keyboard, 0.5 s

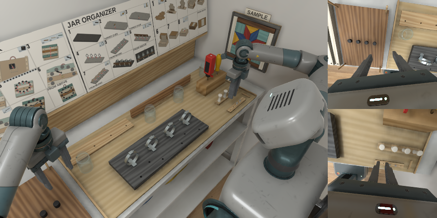R 348 790 954, 0 100 0, 71 0 70, 20. L -345 702 434, 0 100 0, 51 0 86, 77. Base. Camera 887, 0 68 73, 100 0 0

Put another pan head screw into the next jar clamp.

R> d27 f25 w11
